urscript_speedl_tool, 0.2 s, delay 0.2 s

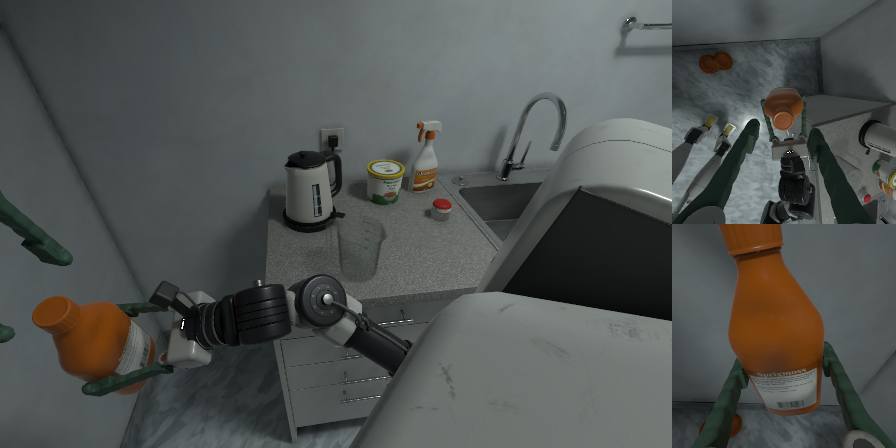R -345 441 288, -96 27 -4, -13 -31 94, 98. L -323 248 229, -9 95 30, 17 -28 94, 70. Camera 629, 0 59 81, 100 0 0

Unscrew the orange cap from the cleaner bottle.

speedl(in_tool([0.000, 0.000, 0.000, 0.00, 0.00, 0.00]), a=5) # right
rq_move(82) # right
speedl(in_tool([0.005, -0.003, 0.092, -0.02, 0.00, 0.30]), a=5) # left
rq_move(136) # left
